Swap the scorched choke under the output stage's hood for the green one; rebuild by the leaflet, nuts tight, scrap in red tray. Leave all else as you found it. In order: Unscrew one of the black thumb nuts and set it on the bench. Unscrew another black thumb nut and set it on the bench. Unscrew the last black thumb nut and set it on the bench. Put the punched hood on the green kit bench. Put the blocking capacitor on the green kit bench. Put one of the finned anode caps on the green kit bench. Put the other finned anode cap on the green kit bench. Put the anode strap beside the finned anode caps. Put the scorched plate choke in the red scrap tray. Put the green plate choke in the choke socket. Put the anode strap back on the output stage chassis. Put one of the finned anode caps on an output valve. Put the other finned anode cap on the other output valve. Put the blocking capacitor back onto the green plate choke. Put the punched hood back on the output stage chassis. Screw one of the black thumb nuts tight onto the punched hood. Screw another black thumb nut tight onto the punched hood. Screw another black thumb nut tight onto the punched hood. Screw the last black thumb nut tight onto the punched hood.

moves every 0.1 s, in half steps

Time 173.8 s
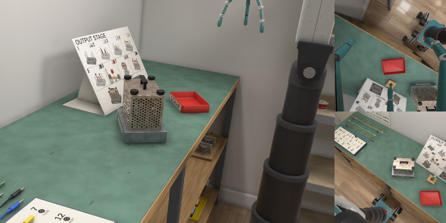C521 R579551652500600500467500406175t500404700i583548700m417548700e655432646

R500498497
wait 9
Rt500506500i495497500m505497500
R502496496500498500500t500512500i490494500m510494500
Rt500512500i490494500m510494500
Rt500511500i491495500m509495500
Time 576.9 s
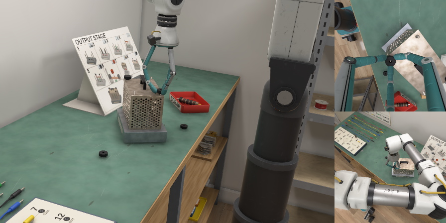C521 R501593547500600500459500591019t500484698i515507699m487509698e563499606

R506500501501640502500
R507500502501640502500i478495492
R508500501500640500500
R508500501500640500500e514504502
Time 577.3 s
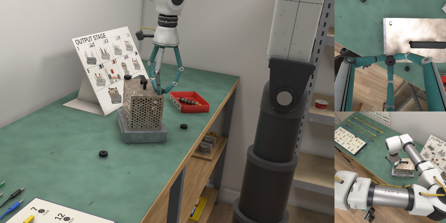C521 R501593547499600500538500592019t500484698i515507699m487508698e565501606

R507500499500640500500
R509500498500640500500m519489492
R509500498500640500500
R510500497499640498500
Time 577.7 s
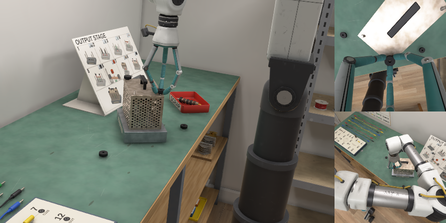C521 R501593547499600500594501535019t500483698i514506698m486507698e566502606

R509500495500640497500e506508501
R508500494500640497500i479497493e503506500
R508500494502640499500
R508500494500640500500
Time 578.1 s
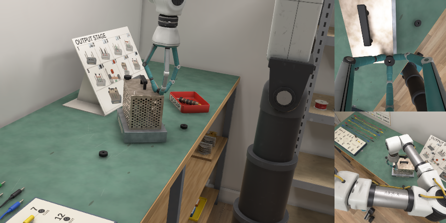C521 R501593547499600500590501456019t500482699i513506698m486506698e566503605

R507500492500640500500
R505500493499640498500
R504500492499640498500e504508499
R502500493499638498500
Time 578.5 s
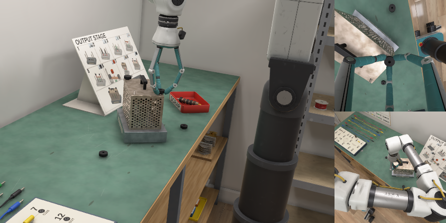C521 R501593547499600500529500404019t500483698i512507698m485506698e567506605

R502500493500638500500i482496494m522492492
R502500493500640500500
R502500493500632500500t500509497i486496495m517494494
R501500494500596500500t500503499i495499498m506497498
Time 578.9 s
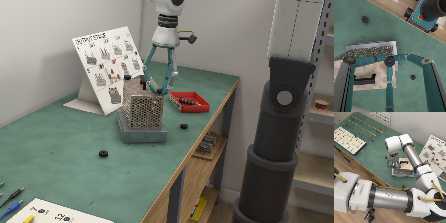C521 R501594547499600501453500412019t500483698i513507698m484507699e567508605

R502500496499552498500t500499500i501500500m500499500
R502500496499520498500t500498500i501501500m499500500
Rt500498500i501501500m499500500
R502498496t500497500i502502500m499501500
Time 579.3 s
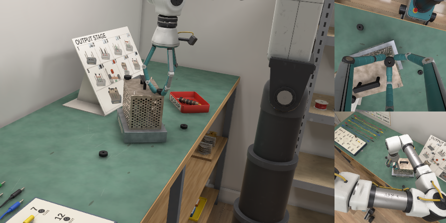C521 R501594547500600500440500420024t500481698i514508698m482508699e567509604

R502498496t500494501i506504501m496503500
Ri506504501m495505500
Rt500496501i506503501
R500498497501476502500
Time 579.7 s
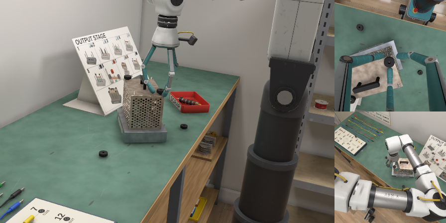C521 R501594546500600500441500419037t500475699i521512699m477512699e567509604

R500498497501432502500t500499500m500501500e504486505
R502496499500392500500
R503496497500370500500
R500496497500364500500
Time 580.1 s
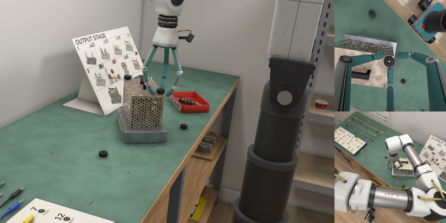C521 R502594547500600500496500400038t500474699i522512699m477513699e566507605

R500496497500362500500
R500496497500360500500e501482504
R503498497502360499500
R503498497500360500500
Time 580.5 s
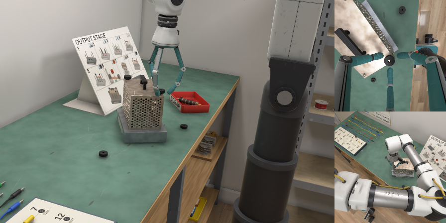C521 R502594547500600500570500429038t500474699i522512699m477513699e566505605

R503498497500360500500
R500496497500360500500
R500498497500360500500
R500498497500360500500e504484505
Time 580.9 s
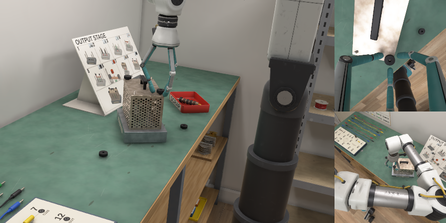C521 R501593547500600500600500502038t500474699i522512699m477513699e565504605

R502498499500360500500
R502496499500362500500
R503496497500362500500
R502496496500362500500
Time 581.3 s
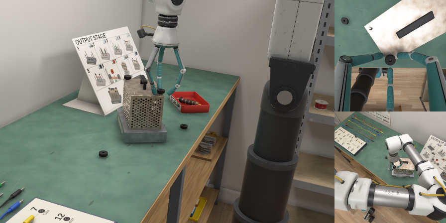C521 R502593547500600500567500574038t500474699i522512699m477513699e565502605

R502498496500360500500e503486503
R502498496500360500500
R500498497500360500500
R502496499500360500500
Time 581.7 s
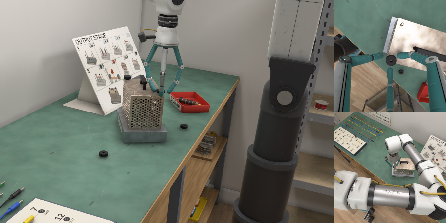C521 R502593547500600500492500600038t500474699i522512699m477513699e564500606

R502496499500360500500
R502496499500360500500e501484502
R502498496500360500500
R502498496500360500500t500504500i497499500m504498500
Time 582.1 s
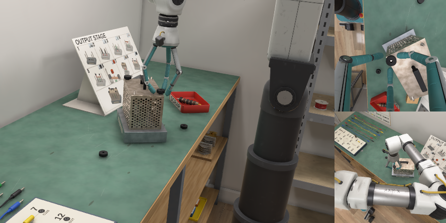C521 R502593547500600500422500563038t500475699i522512699m477513699e563498606

R502498496500362500500
R502496499500362500500t500501500i498499500m502499500
R502496499502360499500t500508498i490494497m509494497
R502498499502384499500t500504500i497498500m503498500
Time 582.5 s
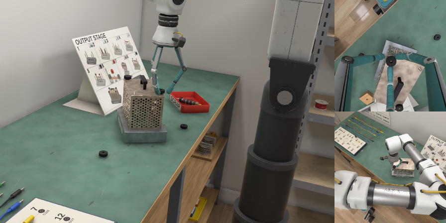C521 R502593547500600500401500487025t500481698i516509698m483509698e563497606

R500498497502426499500i497498501
R502498496500466500500t500502501i503501501m497503501
Rt500504501
hold
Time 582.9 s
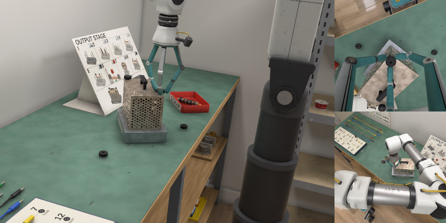C521 R502593547500600500406500465026t500484700i518510699m481511699e563496606

Rt500504498i491495498m509495498
Rt500511495i481489494m519489494
Rt500518492i473484489m527485490
R500498497500508500500t500515494i480489492m521489492
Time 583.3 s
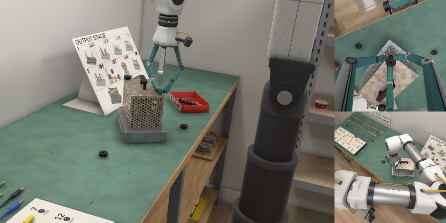C521 R502593547500600500406500465019t500486698i514507698m484508698e563496606

R500498497500544500500t500511496i484492494m517492494e507498502
R500496497500588500500
R500496497500622500500m516490494
R500498497500636500500m515488494
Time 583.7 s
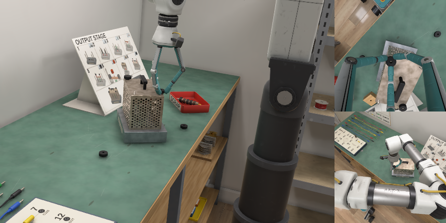C521 R502593547500600500401500514019t500486698i515506699m485510698e563497606

R502498499500638500500i482495494m514487494e511506501
R502498499500640500500
R503498500500640500500t500512496i480495493m515487493
R504498499502640499500t500514495i478493492m517486492
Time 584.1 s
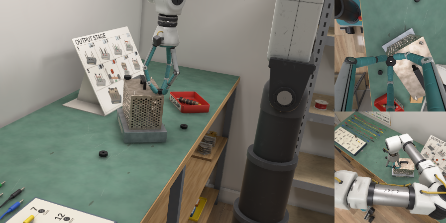C521 R501593547500600499442500581019t500486698i515506699m485509698e564498606

R504498499502640499500t500516494i475492490m520484491
R504498499502640499500t500517494i473492490m520483491e510504502
R506496501500640500500
R507498499500640500500
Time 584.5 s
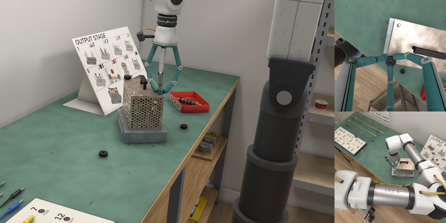C521 R501593547500600500519500598018t500486698i515505699m485508698e564500606

R507498499500640500500
R509498498502640499500
R509498498502640499500e510504502
R509498498502640499500
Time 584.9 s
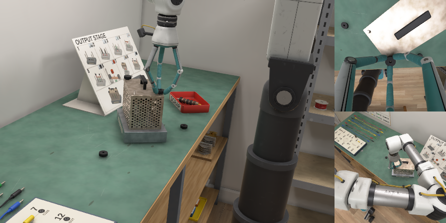C521 R501593547499600500585500553018t500485698i514505698m485507698e565502606

R509498498500640500500i474494490m520483491
R509498495500640500500
R509498495500638500500
R508498494499638498500e508506501
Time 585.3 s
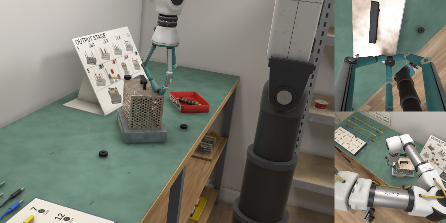C521 R501593548499600500597501475019t500485698i512506698m483505699e566503605

R507496492499638498500t500517494i477492491m523486490
R507496492500640500500
R505498491500640500500
R504498492500640500500t500518494i478491491m524487490
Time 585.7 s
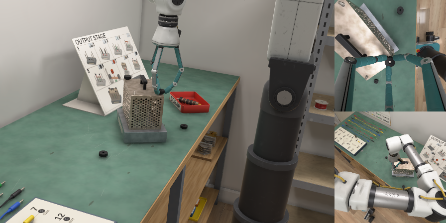C521 R502593548499600500548501412019t500485698i512506698m483505699e566505605

R502498493500640500500e508506501
R502496493500640500500
R502496493500640500500
R501498494500632500500t500513496i484493494m519490493
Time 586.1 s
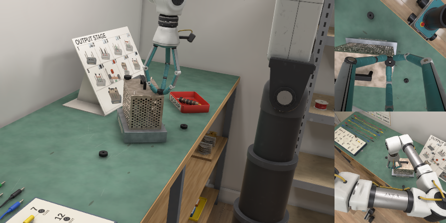C521 R502593547500600500470500405018t500485698i512507698m482506699e567507605

R502498496500596500500t500504499i494497498m507496498
R500498497500552500500t500499500i501500500m499500500
R500498497500520500500t500499500i501501500m499500500
Rt500498500i501501500m498500500
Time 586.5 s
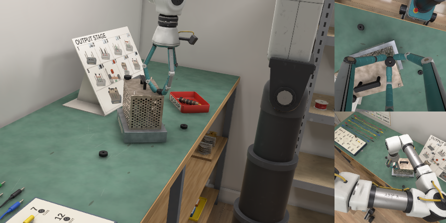C521 R502593547500600500441500420023t500483699i514507699m481507699e567508605

Rt500498500i501502500m498500500
Rt500494500i506505500m495503500
Rt500493500i507505500m496505500
Rm498504500
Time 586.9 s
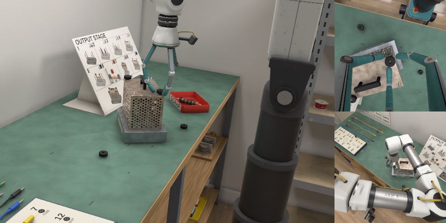C521 R502593547500600500440500420036t500476699i520511699m477511699e567508605

R503496497t500497501i503502501m500503501
R503496497500476500500
R503496497500432500500m501501500
R500498497500392500500e504484505
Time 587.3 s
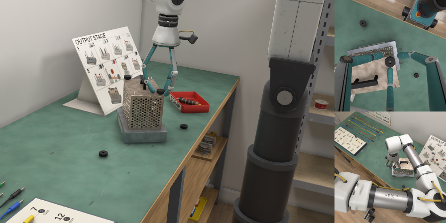C521 R502593547500600500459500409039t500474700i522513700m477513700e567508605

R500498497500370500500
R500498497500362500500
R502498496500360500500
R503498497500360500500
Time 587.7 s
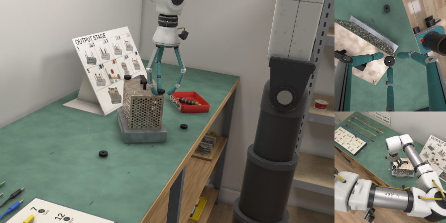C521 R502593547500600500536500407038t500474700i522513700m478513699e567506605

R503498497500362500500e503486503
R500498497500362500500
R500498497500360500500
R500498497500360500500
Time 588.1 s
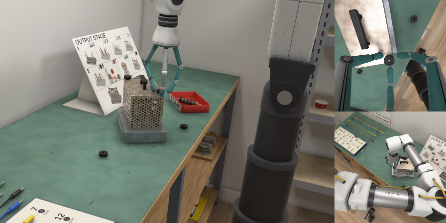C521 R502593547500600500593500462038t500474700i522513700m478513699e566504605

R503498497500360500500
R502498496500360500500e501482504
R500496497501360502500
R500496497501360502500
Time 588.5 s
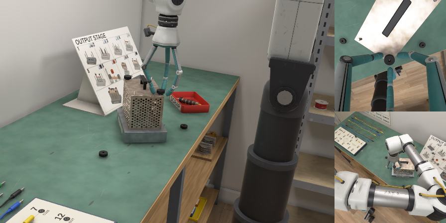C521 R502593547500600500591500542038t500474700i522513700m478513699e565502606

R502498496500362500500
R503498497500362500500
R503498497500360500500
R500498497500360500500
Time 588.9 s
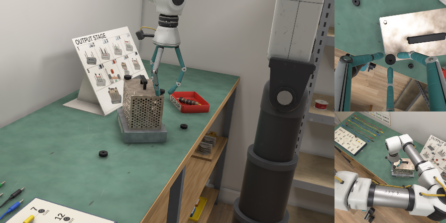C521 R502593547500600500532500595038t500474700i522513700m478513699e565501606

R500496497500360500500e501486502
R500498497500360500500
R500498497500360500500
R500498497500360500500
